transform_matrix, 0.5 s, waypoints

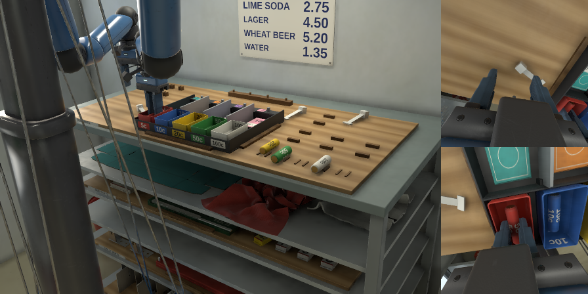R 358 140 61, 0 0 -100, 0 -100 0, 18. L 447 322 109, 0 0 -100, 13 -99 0, 59. Base. Camera -600 -883 514, 72 58 -39, 61 -79 -5
right matrix: 1.000 0.003 -0.002 0.358 0.003 -1.000 -0.004 0.140 -0.002 0.004 -1.000 0.061; gripper: 0.018
left matrix: 0.991 0.134 -0.001 0.447 0.134 -0.991 -0.001 0.322 -0.001 0.001 -1.000 0.109; gripper: 0.059
base: 0.000 0.000 0.000

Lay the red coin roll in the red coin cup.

right matrix: 1.000 0.012 -0.001 0.359 0.012 -1.000 -0.003 0.139 -0.001 0.003 -1.000 0.049; gripper: 0.033
left matrix: 0.991 0.134 -0.001 0.446 0.134 -0.991 -0.001 0.321 -0.001 0.001 -1.000 0.109
